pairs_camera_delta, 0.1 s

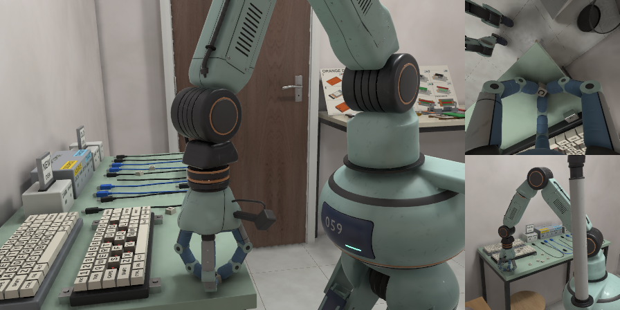R -30 189 588, 2 97 22, -88 13 -46, 16, tips 0 -16 132, 14 7 132, -14 8 132. Base. Camera 1173, -2 -97 -23

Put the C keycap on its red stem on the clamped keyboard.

position x=-6 y=-11 z=-1 rotation rx=+0.0 ry=+0.5 rz=+0.1 grip=-15 thumb thumb_x=+0 thumb_y=+1 thumb_z=-1 index index_x=-3 index_y=-1 index_z=-2 middle middle_x=+4 middle_y=-2 middle_z=-2 | base forward=+0 left=+0 turn_left=+0.0
